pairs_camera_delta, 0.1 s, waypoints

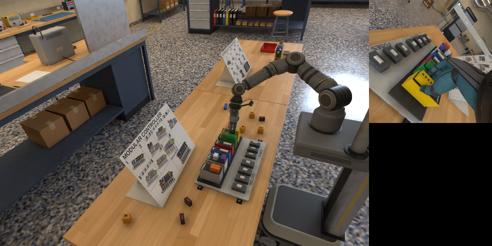R 265 39 1245, 6 81 58, -40 56 -73, 23, tips 14 20 105, 18 56 105, 3 56 104. Base. Camera 889, -7 -80 -60

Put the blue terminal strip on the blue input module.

position x=-1 y=-15 z=-5 grip=+8 thumb thumb_x=-1 thumb_y=-4 thumb_z=+0 index index_x=-1 index_y=+6 index_z=+0 middle middle_x=+0 middle_y=+7 middle_z=+1 | base forward=-1 left=-1 turn_left=+0.0
